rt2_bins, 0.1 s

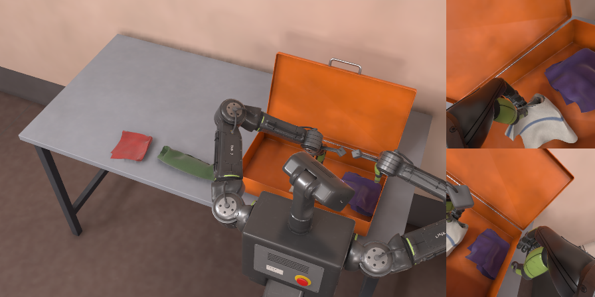R 428 -167 203, 4 3 -100, 100 -2 4, 30, tips 15 24 124, 21 69 125, 4 69 125, -13 70 121, -28 72 109. L 482 50 90, -14 -2 -99, -99 3 14, 1, tips 15 -36 125, 21 -52 126, 5 -51 126, -13 -47 122, -28 -49 109. Base. Camera -782 -145 1562, 61 28 -74, 40 -92 -2

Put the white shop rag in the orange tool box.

0 128 128 128 128 128 128 175 128 128 128 128 128 128 128 128 128 128 128 128 128 128 128 134 127 122 127 125 128 255 128 128 128 128 128 128 128 128 128 128 128 128 128 128 128 128 128 128
